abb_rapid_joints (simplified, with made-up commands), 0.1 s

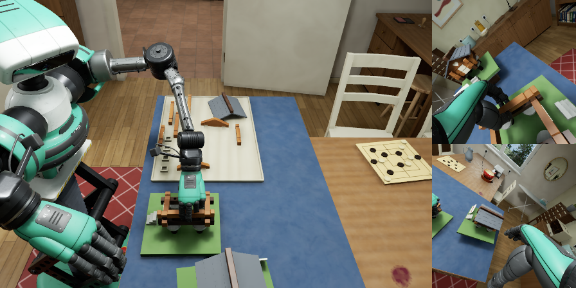R joints -3 85 54 105 89 -100 12, 378 -462 400, 0 0 -100, 100 0 0, 96, tips 15 -12 123, 21 106 124, 4 106 125, -13 107 122, -28 104 102. L joints 105 13 -111 84 115 -36 -21, 473 -124 111, 0 -1 -100, -17 98 -1, 11, tips 16 -33 125, 25 -59 125, 7 -59 125, -10 -43 56, -22 -41 51. Torso joints 290. Base. Camera 621 -741 915, -8 76 -64, 99 13 3
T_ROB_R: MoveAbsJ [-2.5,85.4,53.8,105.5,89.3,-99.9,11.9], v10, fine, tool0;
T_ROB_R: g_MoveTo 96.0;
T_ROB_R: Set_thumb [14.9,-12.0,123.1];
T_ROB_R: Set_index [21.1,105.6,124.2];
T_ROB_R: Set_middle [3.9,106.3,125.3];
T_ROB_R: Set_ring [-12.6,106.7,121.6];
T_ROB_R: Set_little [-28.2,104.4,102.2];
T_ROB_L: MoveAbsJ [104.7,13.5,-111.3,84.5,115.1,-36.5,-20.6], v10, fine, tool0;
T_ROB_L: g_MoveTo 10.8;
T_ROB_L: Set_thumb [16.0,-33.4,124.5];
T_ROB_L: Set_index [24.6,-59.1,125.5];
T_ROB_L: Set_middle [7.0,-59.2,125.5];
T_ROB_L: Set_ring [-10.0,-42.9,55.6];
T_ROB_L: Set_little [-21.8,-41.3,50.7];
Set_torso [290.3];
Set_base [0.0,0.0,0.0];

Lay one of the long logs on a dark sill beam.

T_ROB_L: MoveAbsJ [103.9,13.5,-111.0,83.8,115.2,-36.8,-21.8], v40, fine, tool0;
T_ROB_L: g_MoveTo 0.0;
T_ROB_L: Set_thumb [18.2,-51.5,118.4];
T_ROB_L: Set_index [21.9,-49.6,121.9];
T_ROB_L: Set_middle [6.1,-49.7,121.4];
T_ROB_L: Set_ring [-10.2,-42.7,55.6];
T_ROB_L: Set_little [-21.3,-40.9,51.6];
Set_base [0.0,0.1,0.0];
